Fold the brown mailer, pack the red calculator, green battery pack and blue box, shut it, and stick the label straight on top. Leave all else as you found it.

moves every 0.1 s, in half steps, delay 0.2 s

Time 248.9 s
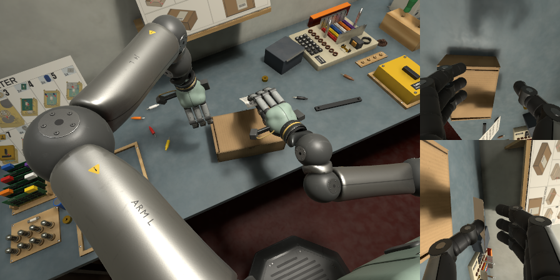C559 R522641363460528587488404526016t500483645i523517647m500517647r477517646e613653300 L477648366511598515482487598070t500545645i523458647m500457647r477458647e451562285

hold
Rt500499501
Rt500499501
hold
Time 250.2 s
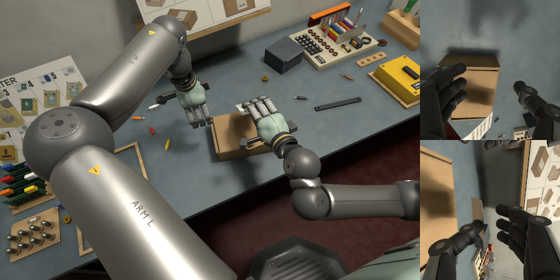C559 R517641356465527590490404525018t500481645i523517647m500517647r477517646e605656291 L477648366511598515482487598070t500545645i523457647m500457647r477458647e451562285

R492498495500496500500 L492498491500498500500 B499503493
R490498495500496500500 L488498489500496500500 B499503491
R487498494500496500500 L487498487500494500500 B499503489
R487498494500494500500 L484498486500494500500 B498504487
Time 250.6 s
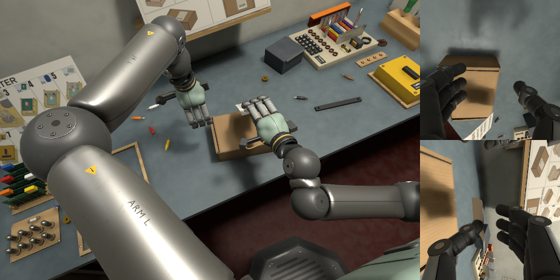C559 R517641356465527590490404525018t500481645i523517647m500517647r477517646e605656290 L477648366511598515482487598070t500545645i523458647m500457647r477458647e450562285

R487498494500494500500t500501500 L482498486500494500500 B498505485
R483498492500494500500 L480498484501494502500 B498505483
R479500492498492501500 L477498482501494502500 B498506482
R479500492500492500500 L476498480500492500500 B498506481
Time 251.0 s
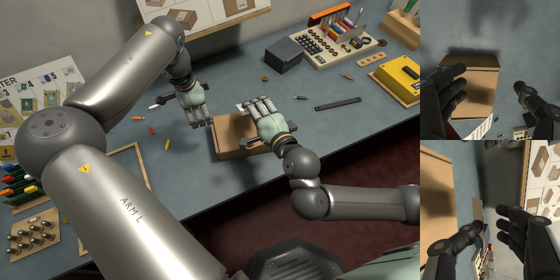C559 R517641356466528590489404525018t500481644i523517647m500517647r477517646e606655288 L477648366512598515482487597070t500545645i523458647m500457647r477458647e448563286

R479498492501492502500t500500501 L473498479500490500500 B498507480
R476498492501490502500 L473498479500492500500 B497507479
R476498492500490500500 L472498478500492500500 B497507478
R475498490500490500500e499496513 L473498476500490500500 B498507477
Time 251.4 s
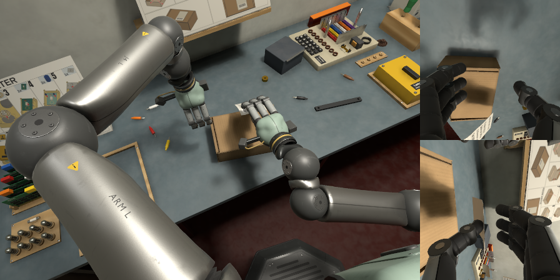C559 R517641356465527590490404526017t500482645i523517647m500517647r477517646e606655285 L476649366511598516482486597070t500545645i523458647m500457647r477458647e444563286

R475498490500490500500e500494514 L472496478500490500500 B498508477
R474500493500490500500 L470498479500492500500 B497508477
R472498489500490500500 L469498477500490500500 B497508477
R474496488500490500500 L471498476500490500500 B497507476
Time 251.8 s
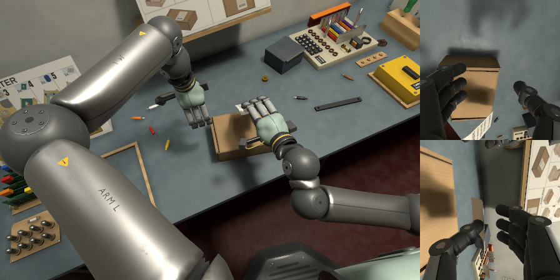C559 R517641356465528590490404526017t500482645i523517647m500517647r477517646e607654282 L476648366512598516482486597070t500545645i523457647m500457647r477458647e441563288

R475496490500490500500 L471496476500492500500 B497507477
R476498492500490500500 L473498476498492501500 B498507477
R476498492501492502500t500499500 L473498479500490500500 B498508478
R476500492499492503500 L473498479500490500500 B498507479
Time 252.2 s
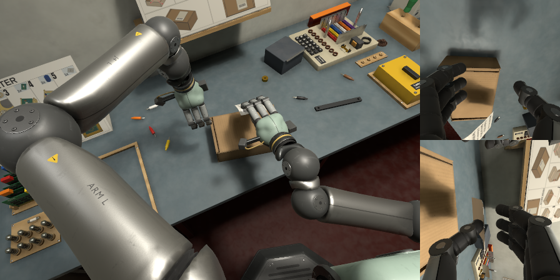C559 R517641356465528590489404526017t500482645i523517647m500517647r477517646e607654278 L476648365512598516482486597070t500545645i523457647m500457647r477458647e437564289

R478498490500492500500t500499499 L472498478500492500500e486494481 B498506480
R482496490500492500500 L476496480501494502500e487494482 B498506481
R483498492500492500500 L480496484501494502500 B497506482
R483498492500492500500 L480498484500494500500 B498505484
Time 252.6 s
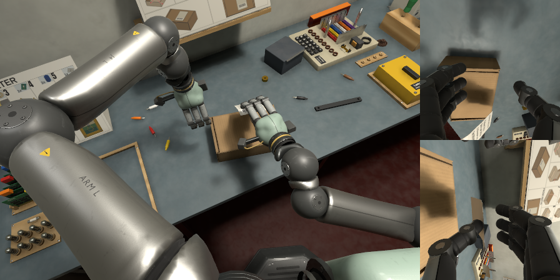C559 R516641356466528590490404526018t500481645i523517647m500517647r477517646e607654274 L476649366512598516482487597070t500545645i523458647m500457647r477458647e434564291

R484498493500494500500e502498511 L482498483500494500500 B498505486
R488498496500496500500t500501500 L484498486500494500500 B499504488
R490500495500496500500 L488498489498496501500 B499503489
R492498495500496500500 L492498491498496501500 B499503491
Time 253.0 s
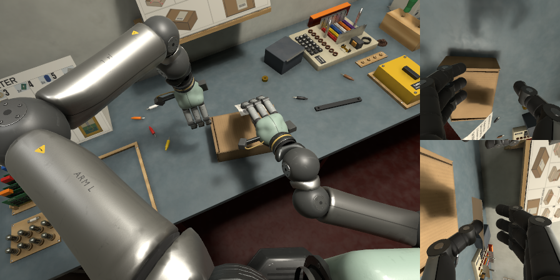C559 R516641356465528590490404526018t500481644i523517647m500517647r477517646e608653271 L476648366512598516482486597070t500545645i523457647m500457647r477458647e432564292

R495498496500496500500 L495498492 B499503493
Rt500500501 L496498493 B499502496
R498498497 L498498497 B500500498
hold
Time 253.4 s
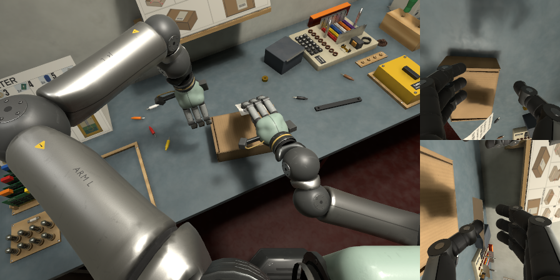C559 R517641356465528589489404526017t500482644i523517647m500517647r477517646e607653270 L476649366511598515482487597070t500545645i523458647m500457647r477458647e431564293

hold
hold
hold
hold
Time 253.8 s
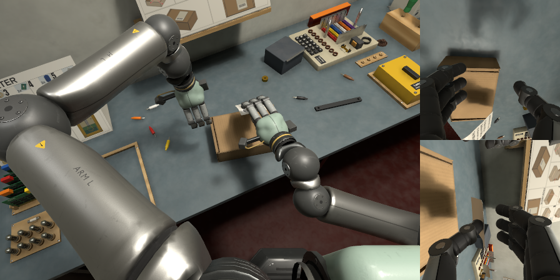C559 R517641356465528590489404526018t500481645i523517647m500517647r477517646e608653270 L476649366511598515482487598070t500545645i523458647m500457647r477458647e431564293

R504518500
R508538502499502503500
R511546503
R508544502501502502500
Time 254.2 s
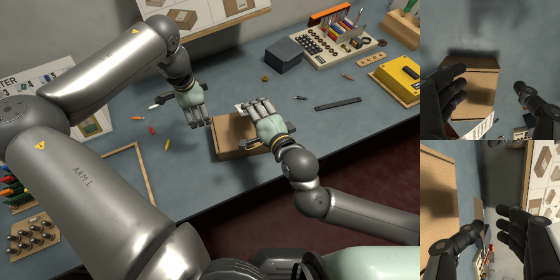C559 R517644357465528590490404526018t500481645i523517647m500517647r477517646e608653269 L476649366511598515482487598070t500545645i523458647m500457647r477458647e431564293

R506536501
R503528498498500501500
R504522495496500500500t500501499
R503520493492500498500
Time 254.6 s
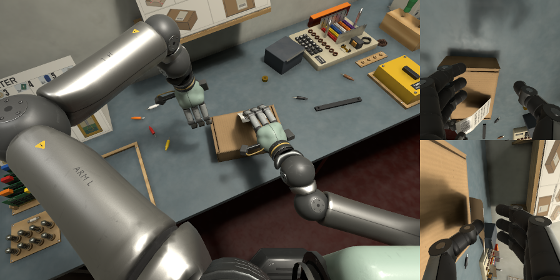C559 R518653357466527590491404526018t500481645i523517647m500517647r477517646e611655266 L476649366511598515482487598070t500545645i523457647m500457647r477458647e431564293

R504520491487500499500
R504520488485500498500e497500502
R503522486482500497500t500499500
R503522489479500497500
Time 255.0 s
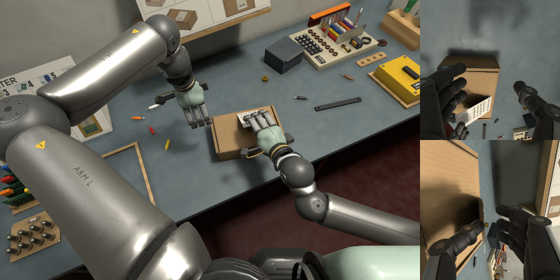C559 R518659356467535588490406533017t500482644i523517647m500517647r477517646e611655265 L476649366511598515482487598070t500545645i523458647m500457647r477458647e431564293

R502522492479500497500
R503520493482500497500
R501512494489500497500
R502502496
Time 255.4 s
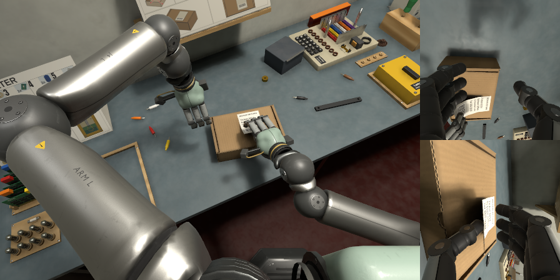C559 R519664354468548581488413547017t500482645i523517647m500517647r477517646e609655265 L476649366511598515482487598070t500545645i523457647m500457647r477458647e431564293

hold
Rt500499501
hold
hold
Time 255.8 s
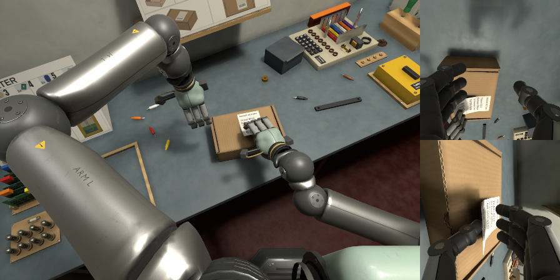C559 R519665354468551580487414550017t500481645i523517647m500517647r477517646e609655264 L476649366511598515482487598070t500545645i523458647m500457647r477458647e431564293

R504500500
hold
Rt500501500
hold
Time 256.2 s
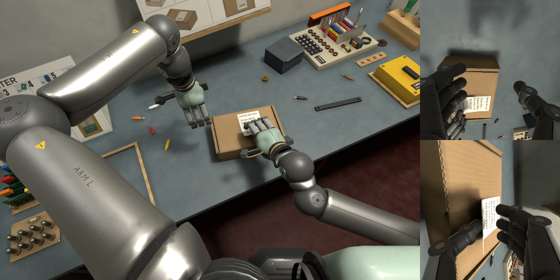C559 R519666354468551580487414550019t500480645i523517647m500517647r477517646e609655264 L476649366511598515482487598070t500545645i523458647m500457647r477458647e431564293

hold
L542506526499500506500
Rt500500499i500501499m500501500r500501500 L582516552496500509500
R504496502t500495499i500504499m500505500r500505500 L604522565493500511500e610490596
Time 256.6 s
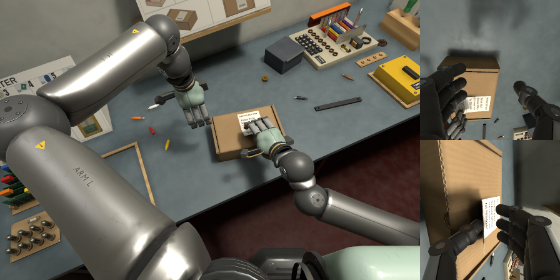C559 R519666354468551580487414550018t500481645i523517647m500517647r477517646e609655264 L477649366511598515482487597070t500545645i523457647m500457647r477458647e431564293

R502494503t500491499i500508500m500508500r500508500 L600520562494500513500e623482588
R500492500t500486499i500511500m500511500r500511500 L596518560496500512500
R499492498t500482499i500512500m500512500r500512500 L589520553496500509500
R499492498t500480499i500512500m500512500r500512500 L570532532497500507500
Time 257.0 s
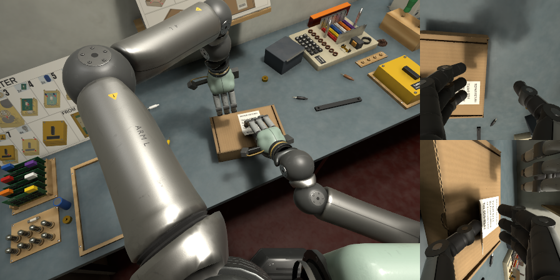C559 R519665355468551580487414550027t500477645i523522646m500522647r477522646e609655265 L498654381503599510483490598070t500545645i523457647m500457647r477458647e453562313

R500492500t500479499i500512500m500512500r500512500 L547540511
R500494500t500478498i500512500m500512500r500512500 L531542500503500501500
R500496500t500479498i500509500m500509500r500509500 L520538494
Rt500481499i500506500r500506500 L512536493
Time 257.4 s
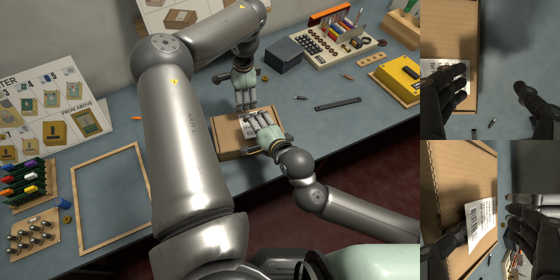C559 R519663355468551580488414549057t500461644i523535647m500535647r477535647e608655265 L512662387499600508484492598070t500545645i523457647m500457647r477458647e474566322

R501500497t500483499 L504528495
R502502499t500484500 L501516497
R502502499m500501500 L501510497
R503502501t500487500 Li500499500
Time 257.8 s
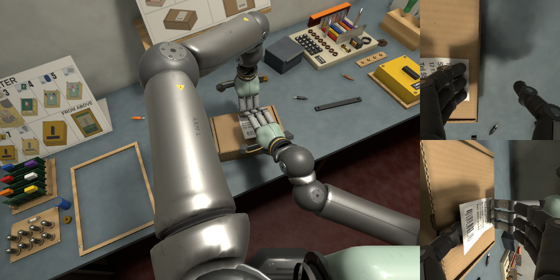C559 R518662356468550580488414549071t500453643i523542647m500542647r477542647e607654266 L514668386499600509483491598069t500545645i523458647m500457647r477458646e476571323

R503502501t500488500 Lr500499500
R503500501t500490500
R501500502t500491501
R501500502t500493501 Lm500499501r500498501
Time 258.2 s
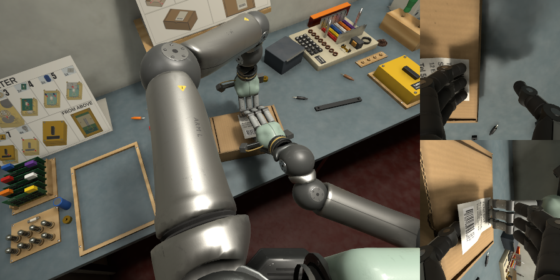C559 R518661356468551580487414549074t500450644i523543647m500543647r477543647e607654267 L514668386499600508483492598069t500545645i523458646m500458646r477458646e477571323

R501500502t500495501
R502498503t500497501 Li500498501m500498501
R502498503t500499500
Rt500501500
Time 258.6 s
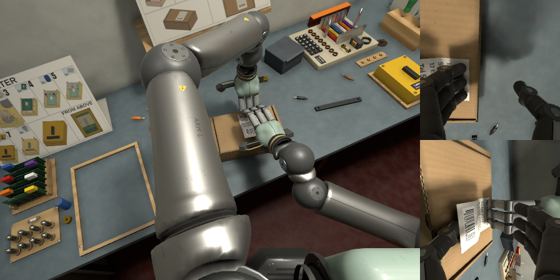C559 R518660357468551580487414550077t500448645i523543647m500543647r477543647e607654267 L514668386499600508483492598069t500545645i523458646m500458646r477458646e477571323

R501500502t500503500
Rt500504500 Li500498500r500498500
Rt500505500
Rt500505500
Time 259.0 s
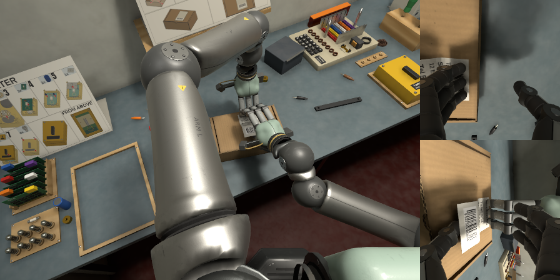C559 R518660357468551580487414550076t500448645i523543647m500543647r477543647e606654268 L514668387499600508483492598070t500545645i523457647m500457647r477457647e477571323

Rt500505500
Rt500505500 Lr500498501
Lm500498500
hold
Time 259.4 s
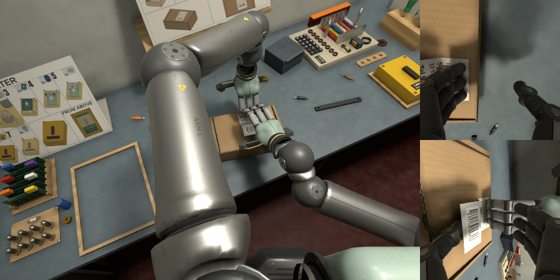C559 R518660357468551580487414550072t500453645i523543647m500543647r477543647e606654267 L514668387499600508483492598070t500545645i523457647m500457647r477457646e477571323

hold
R503498486 Lr500497500
R506496475t500502500i500498500m500498500r500498500
R506498468497498499500t500505500i500495500m500495500r500495500
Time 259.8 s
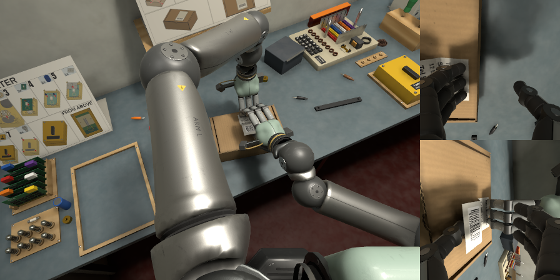C559 R518660357468551580487414550068t500456645i523543647m500543647r477543647e606654267 L514668387499600508483492598070t500545645i523457646m500457646r477457647e477571323

R507500465496496498500
R506504461497492495500t500505500i500495500m500495500r500495500 Lr500498501
R506506456494490494500t500506500i500494500m500494500r500494500e521504496
R506508456494490494500t500508500i500492500m500492500r500492500 Li500499501m500499501
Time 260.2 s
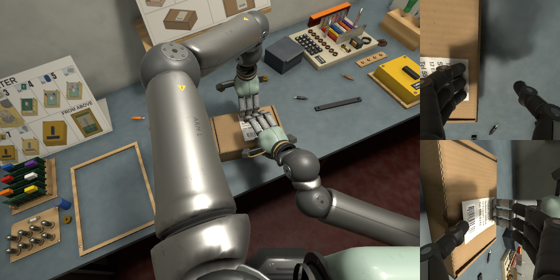C559 R519660350467553578485415551061t500460645i523539647m500539647r477539647e608655266 L514668387499600508483492598070t500545645i523457646m500457646r477457646e477571323

R506514456494490494500t500510500i500490500m500490500r500490500
R504526462494490494500t500503500i500498500m500498500r500498500
R501536468494492494500t500509498i500496499m500495499r500496499
R501540471495492496500t500502500i500498500m500498500r500498500
